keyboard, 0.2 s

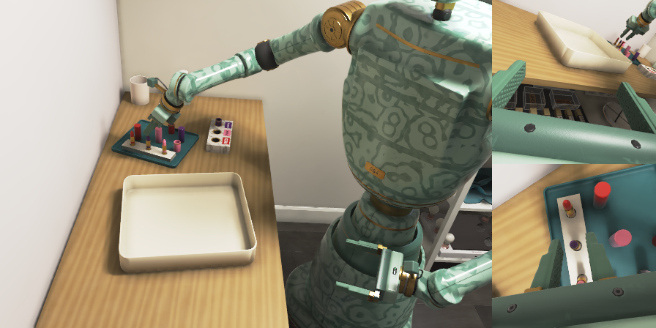R -232 808 1249, -52 84 17, 30 -1 95, 29. L 305 805 729, -94 7 33, 31 -19 93, 110. Camera 904, 5 59 80, 100 -9 0

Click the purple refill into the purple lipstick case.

R> a2 f3 s2
